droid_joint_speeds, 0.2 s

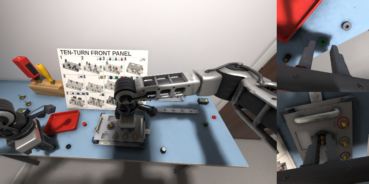R joints 78 9 -95 104 -103 86 6, 330 36 55, 0 0 -100, -100 0 0, 14. L joints 91 94 -115 134 -108 73 -5, 260 350 43, 0 0 -100, -74 -68 0, 31. Torso joints 448. Base. Head 0 46. Camera 121 1 473, 70 0 -72, 0 -100 0

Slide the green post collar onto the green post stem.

[-0.15, 0.01, 0.14, 0.00, -0.11, 0.14, 2.06, 0.94, 0.00, 0.00, 0.00, 0.00, 0.00, 0.00, 0.00, 0.72, 0.000, 0.000, 0.000, 0.00, 0.00, 0.00]
